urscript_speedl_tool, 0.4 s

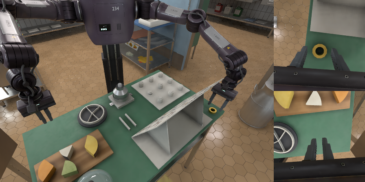R -375 495 381, 0 100 -1, -80 -1 -59, 13. L 439 612 561, -23 95 -19, -65 0 76, 55. Base. Camera 1505, 0 67 75, 100 0 0

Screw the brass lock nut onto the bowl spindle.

speedl(in_tool([0.000, 0.000, 0.000, 0.00, 0.00, 0.00]), a=5) # right
rq_move(225) # right
speedl(in_tool([-0.007, 0.001, 0.011, 0.01, 0.01, -0.02]), a=5) # left
rq_move(126) # left
set_base([0.000, 0.000, 0.000])
